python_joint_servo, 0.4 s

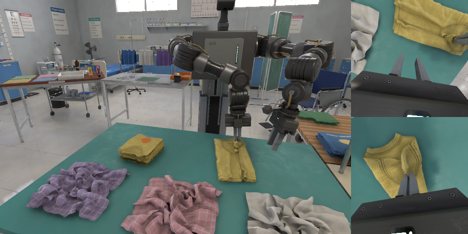R joints 88 -4 -111 85 -64 -1 7, 477 41 837, 1 10 -100, 14 99 10, 3. L joints 88 15 -98 61 -72 11 48, 636 131 901, 0 -21 -98, -100 0 0, 31. Torso joints 746. Base. Camera 1311 -198 1277, -93 -6 -37, -6 100 0
right.servo_j([1.527, -0.072, -1.929, 1.486, -1.114, -0.019, 0.127])
right.gripper.move(0.003)
left.servo_j([1.540, 0.255, -1.718, 1.065, -1.262, 0.195, 0.832])
left.gripper.move(0.031)
torso.move(0.746)
base.move(0.000, 0.000, 0.000)

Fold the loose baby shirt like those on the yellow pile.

right.servo_j([1.497, 0.087, -1.891, 1.637, -1.020, -0.087, 0.248])
right.gripper.move(0.000)
left.servo_j([1.544, 0.256, -1.717, 1.068, -1.266, 0.196, 0.834])
torso.move(0.743)
